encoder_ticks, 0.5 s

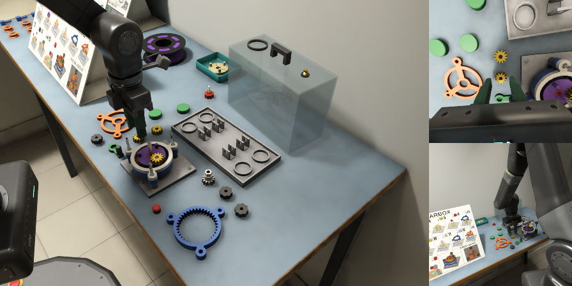R joints -27 33 110 0 38 7, 420 111 38, 0 0 -100, 35 -94 0, 35. Torso joints 458. Base. Camera 407 -542 567, 22 70 -68, 95 -31 -1
1739,2420,3294,2046,2480,2126,35,458,0,0,2048

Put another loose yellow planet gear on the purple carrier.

1738,2458,3303,2045,2434,2121,35,458,0,0,2048
